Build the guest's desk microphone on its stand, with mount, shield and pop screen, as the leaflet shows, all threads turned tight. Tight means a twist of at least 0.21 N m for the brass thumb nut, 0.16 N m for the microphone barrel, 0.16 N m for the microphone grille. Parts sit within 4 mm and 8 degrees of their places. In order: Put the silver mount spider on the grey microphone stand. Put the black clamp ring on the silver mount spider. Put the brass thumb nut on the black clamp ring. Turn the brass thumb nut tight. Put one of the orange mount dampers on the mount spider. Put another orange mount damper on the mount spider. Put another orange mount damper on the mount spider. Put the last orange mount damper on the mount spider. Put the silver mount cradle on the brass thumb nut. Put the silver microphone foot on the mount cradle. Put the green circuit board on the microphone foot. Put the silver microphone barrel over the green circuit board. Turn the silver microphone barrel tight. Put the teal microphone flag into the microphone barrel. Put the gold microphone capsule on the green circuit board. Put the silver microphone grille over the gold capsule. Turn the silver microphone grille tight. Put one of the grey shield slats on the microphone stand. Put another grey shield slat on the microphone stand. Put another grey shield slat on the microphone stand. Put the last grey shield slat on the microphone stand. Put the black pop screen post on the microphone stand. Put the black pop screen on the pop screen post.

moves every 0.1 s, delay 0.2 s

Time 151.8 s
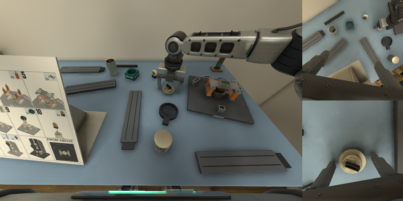C550 R521590340500600500596500472085e580524302 L450505336518597518570500429110e402487276 E500550

hold
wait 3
R500496500
R501490500
R504482499500498500500
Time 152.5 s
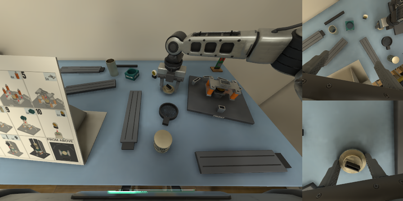C550 R521590340500600500596500472059e580524302 L450505336518597518570500429110e402487276 E500550

R509477498500496500500
R521474496500493500500
R533473493500489500500e529486484
R542473491500486500500e535488479
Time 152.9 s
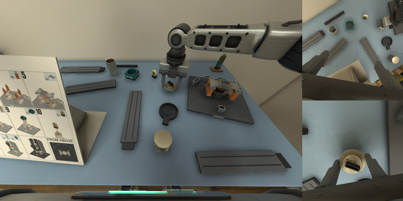C550 R523584340500600501597500475059e583522300 L450505336518597518570500429110e402487276 E500550

R546474490500484500500e535489476
R547474490499483500500
R548474490499483500500
R549478490500483500500
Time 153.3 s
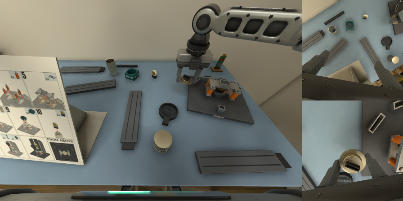C550 R540572336500600501600501495059e597516292 L450505336518597518570500429110e402487276 E500550

R550482490500482499500
R548489490500483499500
R542495491500485499500
R530502494500489499500
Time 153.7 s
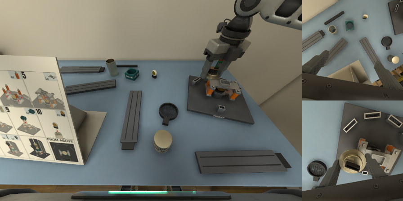C550 R561562332499600501598501521059e610516279 L450505336518597518570500429110e402487276 E500550

R517506497499494500500
R507506499
R502504500
R500502500
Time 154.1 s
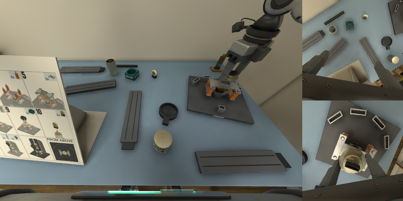C550 R574562329499600500593500538059e617519271 L450505336518597518570500429110e402487276 E500550

R500501500
hold
hold
hold
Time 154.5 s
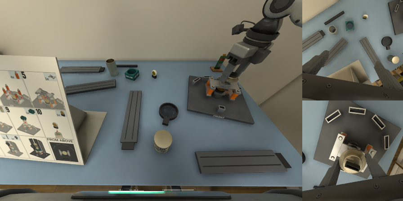C550 R575564329499600500593500538059e617519271 L450505336518597518570500429110e402487276 E500550

R499501500501501500500
R499502500501502500500
R499504500500502500500e500496499
R499505499e500496499
R500504500e500501500
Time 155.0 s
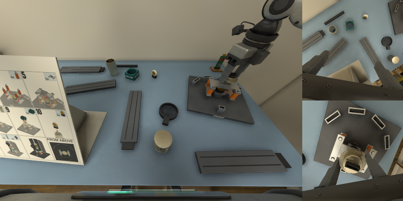C550 R575565329499600501593500536059e617519271 L450505336518597518570500429110e402487276 E500550

R500504500
R500504500
R500505500
R500505500
